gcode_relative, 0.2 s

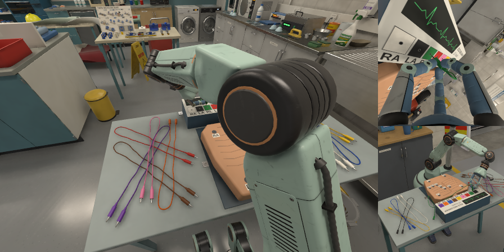R 559 9 133, 19 -71 -68, 19 -65 73, 10, tips 0 -18 147, 12 1 146, -10 0 145. Base. Head -13 46. Camera 80 192 484, 68 -16 -72, -22 -97 0

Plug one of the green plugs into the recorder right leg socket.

G91 G1 X-0.3 Y-1.1 Z-2.0 A0.0 B0.0 C0.0 S0.0
